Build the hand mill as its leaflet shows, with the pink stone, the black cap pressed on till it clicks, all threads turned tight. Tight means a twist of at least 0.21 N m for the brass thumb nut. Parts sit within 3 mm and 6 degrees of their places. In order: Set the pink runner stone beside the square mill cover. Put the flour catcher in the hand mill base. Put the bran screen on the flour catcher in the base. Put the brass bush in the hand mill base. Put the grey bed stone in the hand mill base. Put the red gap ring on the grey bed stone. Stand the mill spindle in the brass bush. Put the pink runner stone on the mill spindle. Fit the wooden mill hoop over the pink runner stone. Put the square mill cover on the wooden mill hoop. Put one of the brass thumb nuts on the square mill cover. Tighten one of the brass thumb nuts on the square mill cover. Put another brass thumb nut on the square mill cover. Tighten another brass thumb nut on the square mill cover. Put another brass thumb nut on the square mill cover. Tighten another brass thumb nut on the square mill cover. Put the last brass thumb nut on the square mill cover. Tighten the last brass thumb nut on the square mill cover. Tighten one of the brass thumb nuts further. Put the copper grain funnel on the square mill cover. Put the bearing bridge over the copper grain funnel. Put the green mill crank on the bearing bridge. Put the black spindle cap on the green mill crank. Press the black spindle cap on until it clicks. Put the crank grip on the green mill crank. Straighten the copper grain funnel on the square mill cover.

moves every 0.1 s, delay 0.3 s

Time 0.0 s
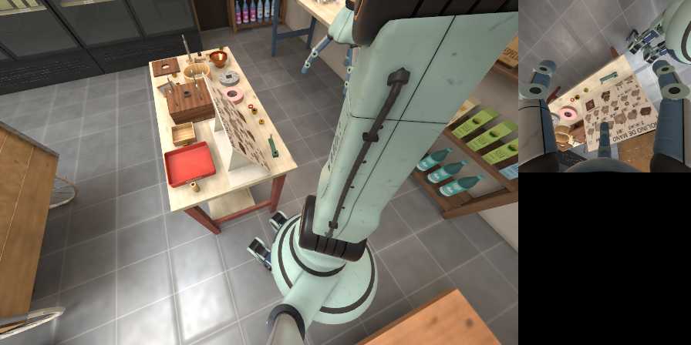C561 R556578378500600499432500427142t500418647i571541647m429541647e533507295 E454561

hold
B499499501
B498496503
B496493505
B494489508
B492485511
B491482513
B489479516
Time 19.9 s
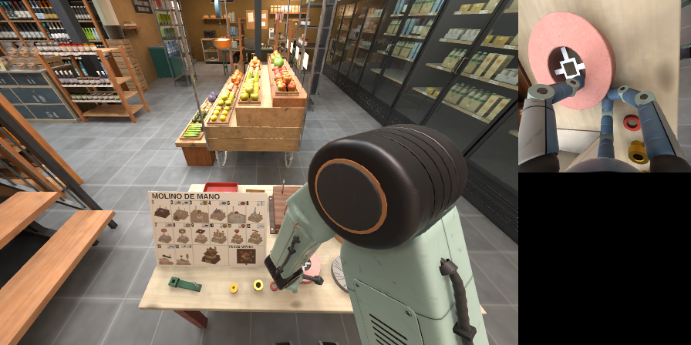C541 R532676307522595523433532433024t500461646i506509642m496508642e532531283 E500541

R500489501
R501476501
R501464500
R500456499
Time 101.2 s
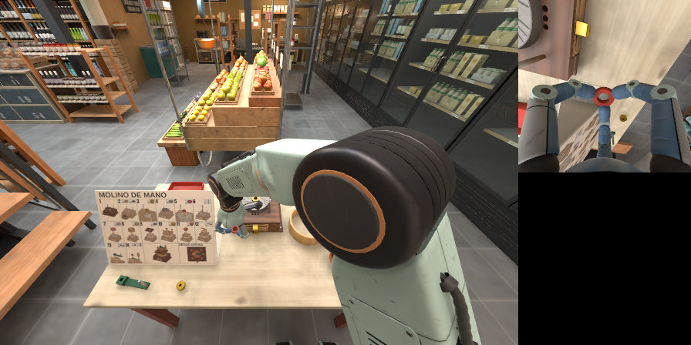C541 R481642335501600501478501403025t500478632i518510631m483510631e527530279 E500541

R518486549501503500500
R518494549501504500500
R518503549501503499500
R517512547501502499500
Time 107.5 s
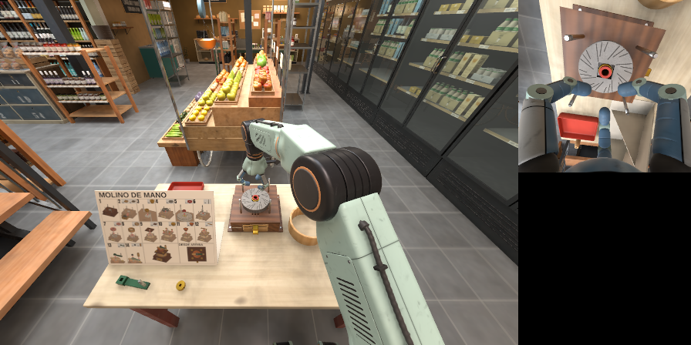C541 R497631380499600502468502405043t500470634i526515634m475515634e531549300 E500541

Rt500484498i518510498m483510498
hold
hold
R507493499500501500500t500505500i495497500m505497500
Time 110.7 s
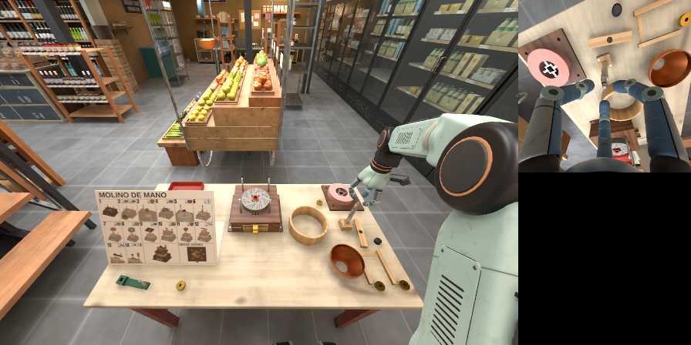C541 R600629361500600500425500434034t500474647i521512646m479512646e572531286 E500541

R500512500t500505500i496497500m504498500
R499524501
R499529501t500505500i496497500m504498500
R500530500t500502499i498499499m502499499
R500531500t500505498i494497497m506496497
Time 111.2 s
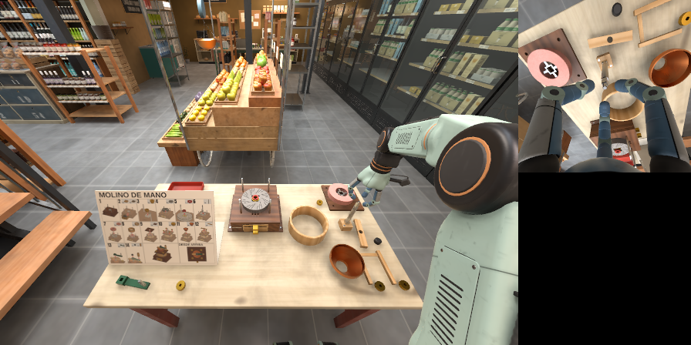C541 R600631362500600500425500434034t500475647i522513647m478513646e572532287 E500541

R500530500t500502499i497499499m502499499
R500526500t500504499i494497498m505497498
R500519500t500506498i493496497m507496497
R500510500i492495497m508495497
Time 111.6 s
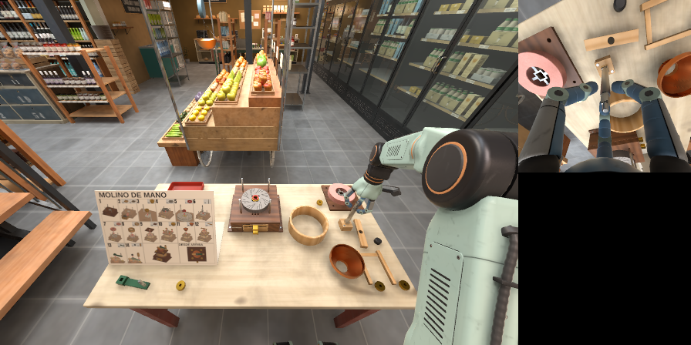C541 R600645362500600500425500434024t500481646i517510646m482510646e574536292 E500541

R500504500t500496502i505503503m496502503
Rt500493503i508504504m494503504
Rt500493503i508505504m494503504
Rt500497501i503502501m497501501
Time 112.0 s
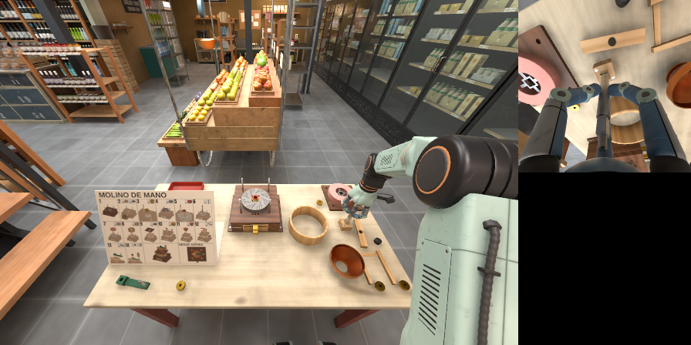C541 R600653361500600500425500434013t500485645i512507644m487508644e575540295 E500541

Rt500500499m500500499
Rt500501499i499499499m501500499
Rt500506499i494496499m505497499
Rt500505500m504498500
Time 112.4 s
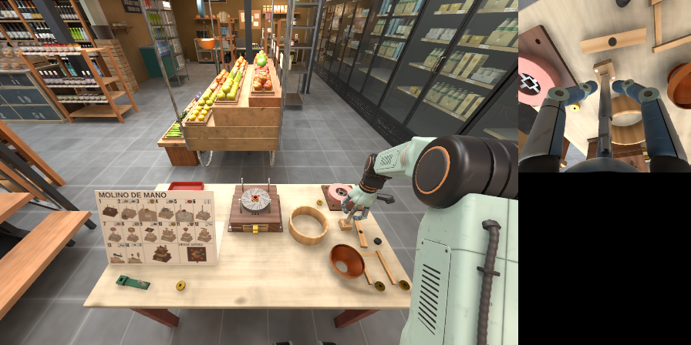C541 R600653362500600500425500434027t500479647i519511648m482510648e575540295 E500541

Rm504498500
Rt500504500i495497500m504498500
Rt500505500i499500500m504498500
Rt500503498i495497497m505497497
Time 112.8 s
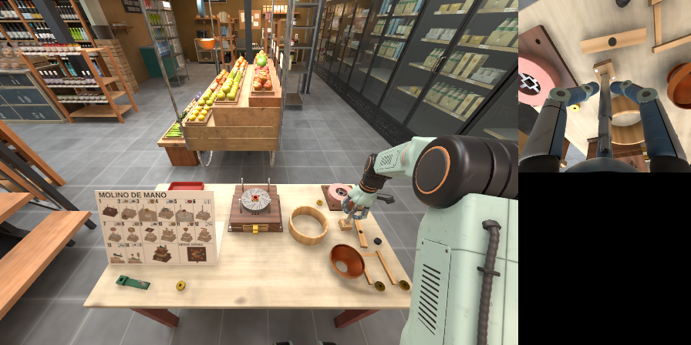C541 R600653362500600500425500434018t500483646i515508647m485508646e575540295 E500541

Rt500515492i479488486m520488487
Rt500521487i472484478m527484479
Rt500520488i474485481m525485481
Ri474485480m526486480
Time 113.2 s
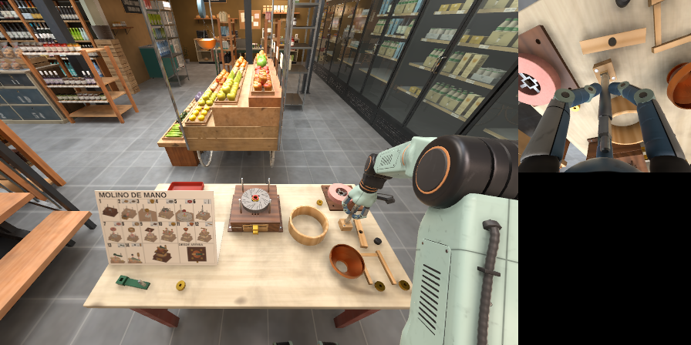C541 R600653362500600500425500434012t500486646i513507647m488507647e575540295 E500541

Rt500520488
Rm526485480
Ri473485480
R500494500
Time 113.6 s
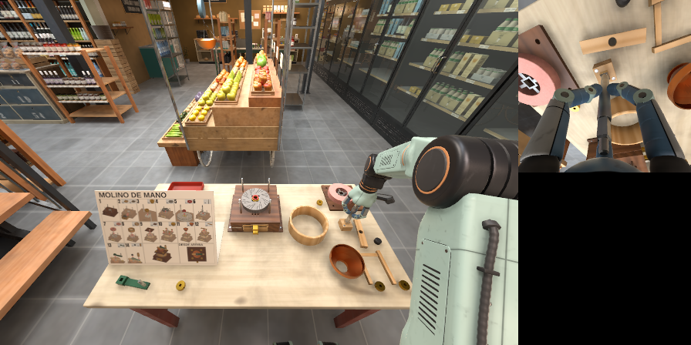C541 R600654361500600500425500434010t500488646i511506646m489506646e575540295 E500541

R500482500
R496470501
R486460503t500522486i472485478m528484478
R473459505t500524484i469483474m531483474
R461466507t500527481i466481469m534481469
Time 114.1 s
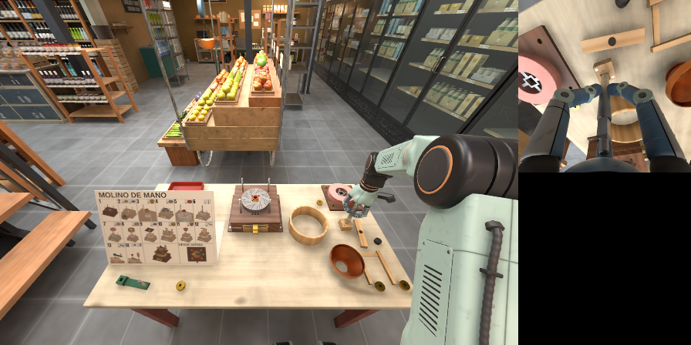C541 R600650361500600500425500434009t500488646i511506646m489506646e574539294 E500541

R453476509t500528480i465480467m535480467
R448483510
R448488510
R447490511
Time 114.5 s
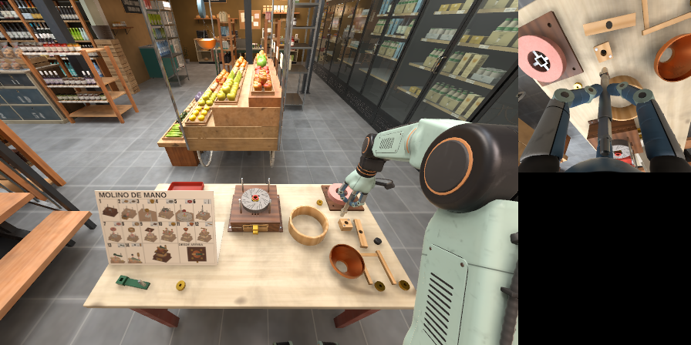C541 R589634363500600500425500434009t500488645i511506646m489507646e568532288 E500541

R447491510
R446491510
R447491510
R446491511
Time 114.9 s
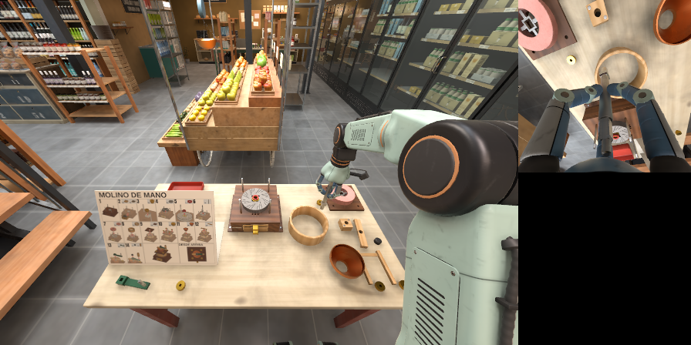C541 R566628368500600500425500434009t500488645i511506646m489507646e560531288 E500541

R446491511
R448491510501500501500
R447491510
R446491510
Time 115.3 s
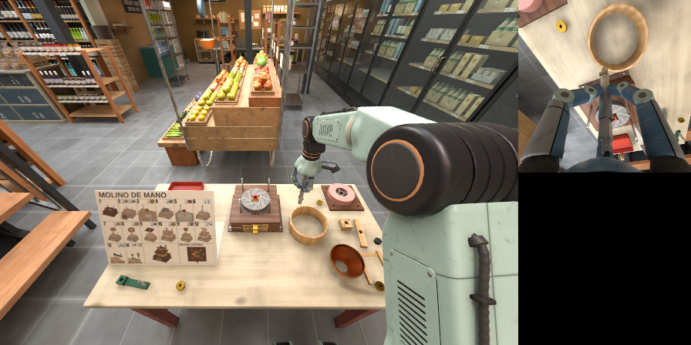C541 R542625372501600500425500434009t500488645i511506646m489507645e551533290 E500541

R447492510
R449494510
R456496509
R466498506
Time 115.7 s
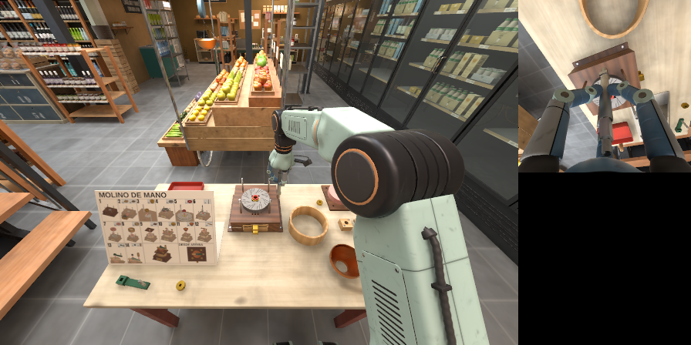C541 R519621376500600501425501434009t500488645i511506646m489507645e542538294 E500541

R478499504
R490499502
hold
hold
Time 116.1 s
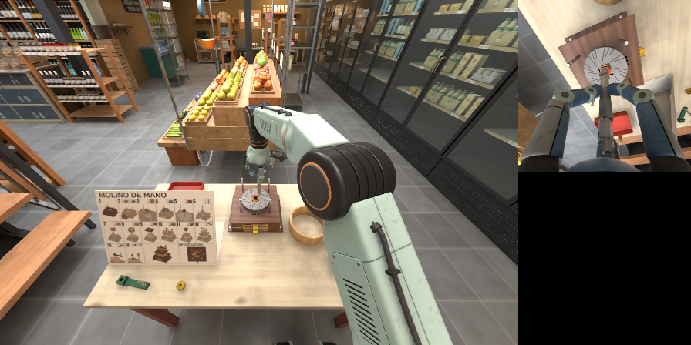C541 R500619379500600501425501434009t500488645i511506646m489507645e533546298 E500541

hold
hold
hold
Rt500527481i464481467
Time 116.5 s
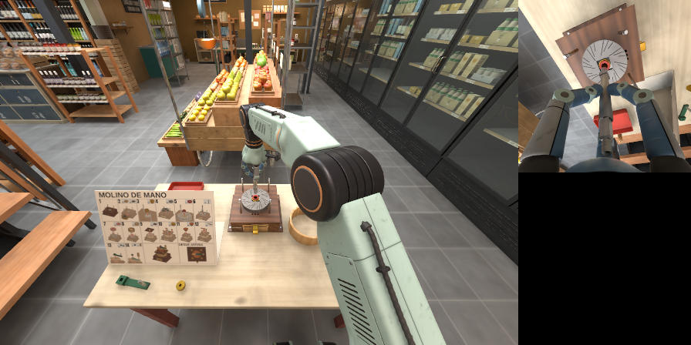C541 R497619380500600501425500434009t500488645i511506646m489507645e531547299 E500541

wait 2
R500506501499502501500
R501513501498504502500
R501514501
R501511500
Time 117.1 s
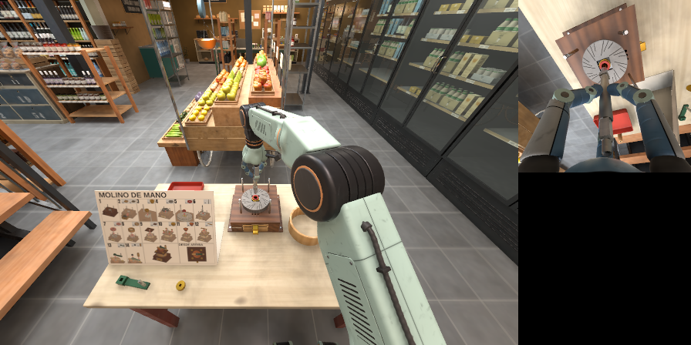C541 R497619380500600501425500434009t500489645i511506646m489507645e531547299 E500541

R500506500
hold
hold
hold
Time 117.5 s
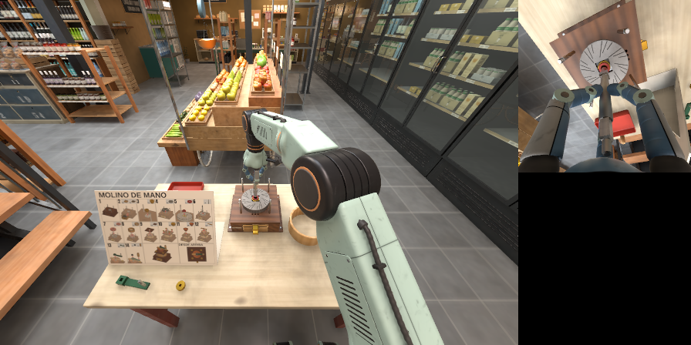C541 R497625380498600499422498437009t500489645i511506646m489507645e531549301 E500541

R500500500
R500502500
R500504500
R500504499
hold
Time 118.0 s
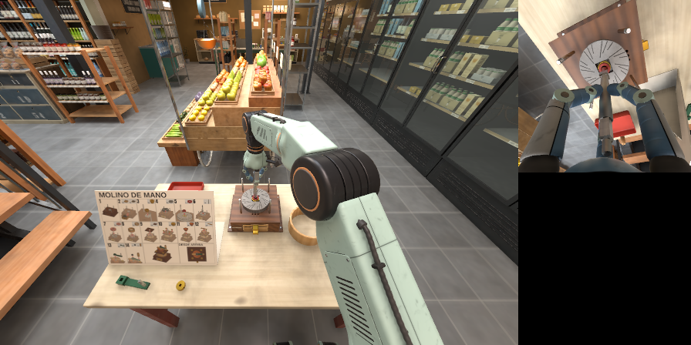C541 R497626380498600499422498437009t500489645i511506646m489507645e531549301 E500541

hold
hold
R500507500
R500514500
R500515500
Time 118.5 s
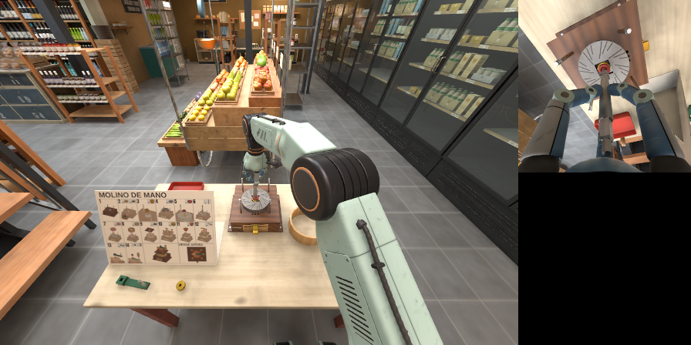C541 R497627380498600499422498437009t500489645i511506646m489507645e531550301 E500541

R500511500
R501505500
R501501500
hold
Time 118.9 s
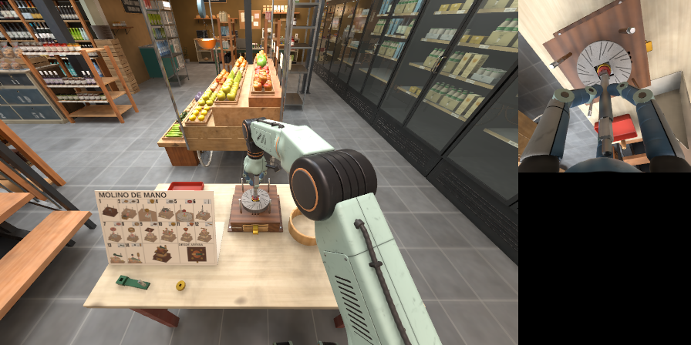C541 R497632380498600499422498437009t500489645i511506646m489507645e531551302 E500541

Rt500526482i464481467m536480466
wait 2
R500500500t500514492i479489486m521488486
Rt500501500i499500500m500499500
Rt500498500i502501500m498501500
Rt500496500i503502500m497502500
Rt500494500i505503500m495503500
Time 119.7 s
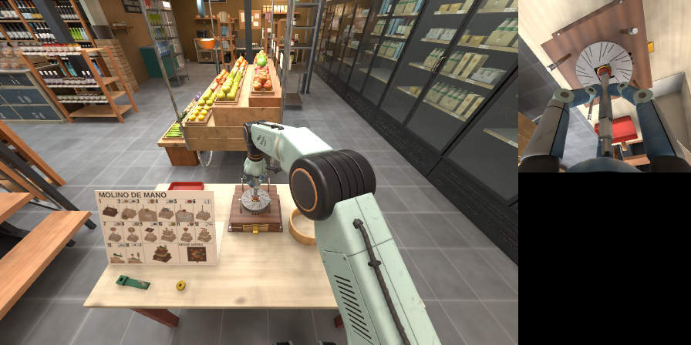C541 R497634380498600499422498437010t500488645i511506646m489507646e531551302 E500541

Rt500493500i506503500m495503500
Rt500495501i504502500
Rm498501500
hold
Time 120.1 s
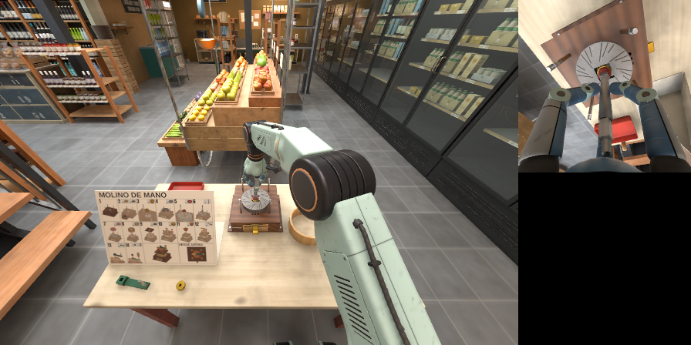C541 R497634380498600499422498437020t500483645i515509646m484509646e531551302 E500541

Ri500500501
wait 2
R500487500t500487500i511506500m489506500
R500473500t500479500i518511499m482510500
R500459499
R501451500t500490500i510506500
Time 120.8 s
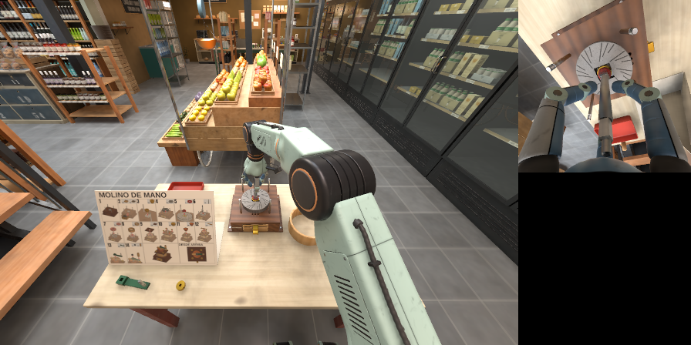C541 R497634380498600499422498437027t500479646i518510647m482511646e531551302 E500541

R509450501
R521458502500500499500
R537475505501499498500
R548494507502498497500
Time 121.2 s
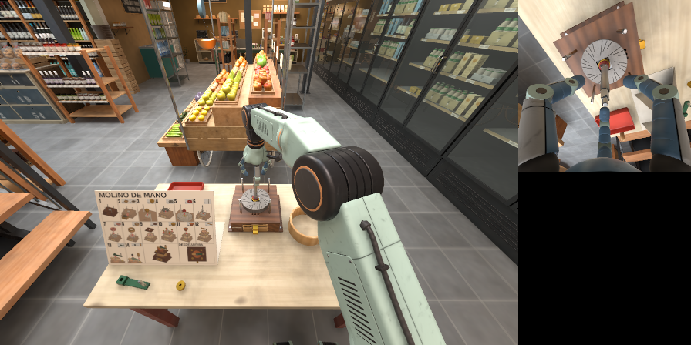C541 R497617380498600499422498437065t500459646i535520646m465520646e532548300 E500541

R551510507503498496500
R551520506503499496500
R548525506504499496500
R547529506504498495500
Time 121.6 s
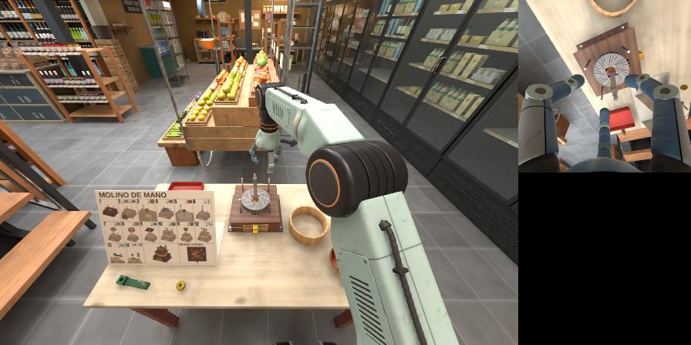C541 R512606382500600501423501436067t500458647i536521647m464521646e538544299 E500541

R545529506504498495500
R545530506504498495500
R545530506504498495500
R545530506504498496500
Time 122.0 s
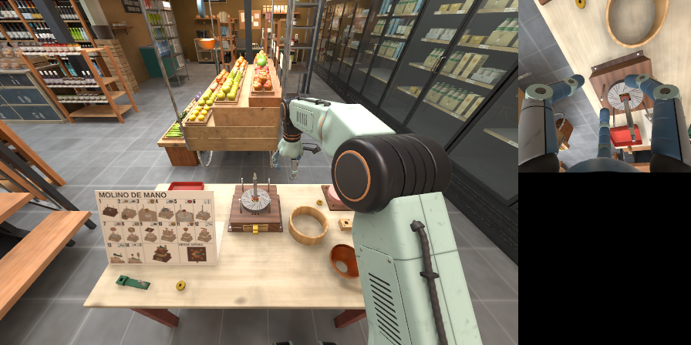C541 R533616386506600507425509434067t500458647i536521647m464521646e546540297 E500541

R546530506504498496500
R545529506504498495500
R546530506504498495500
R546530506504498495500
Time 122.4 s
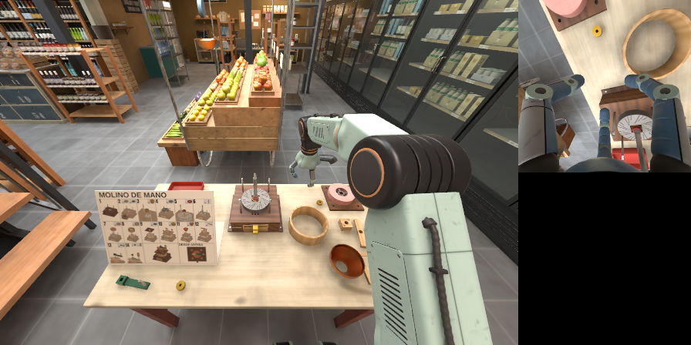C541 R554630389512599512428517433067t500458647i536521647m464521646e552541298 E500541

R546529506504498496500
R545530506503499496500
R543528506503499496500
R539526505
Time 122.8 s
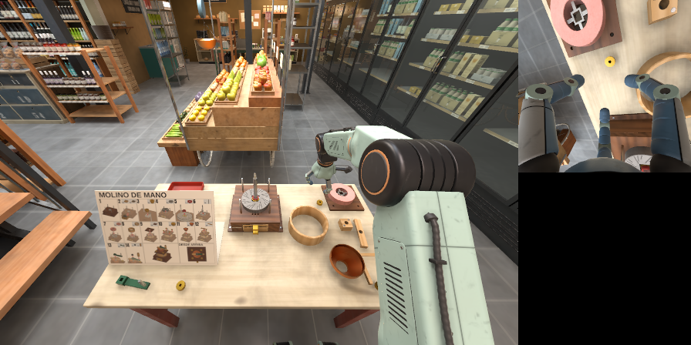C541 R574643392518597518432525432067t500458647i536521647m464521646e559545302 E500541

R530523503502499498500
R519517503
R509509501
hold
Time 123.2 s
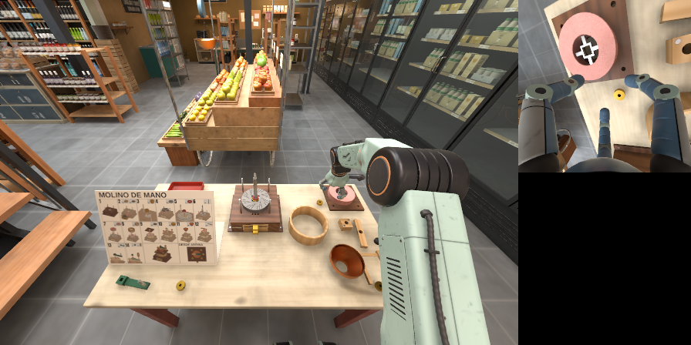C541 R593655395521595522434531431067t500458647i536521647m464521646e567552306 E500541

R500500500
hold
hold
hold
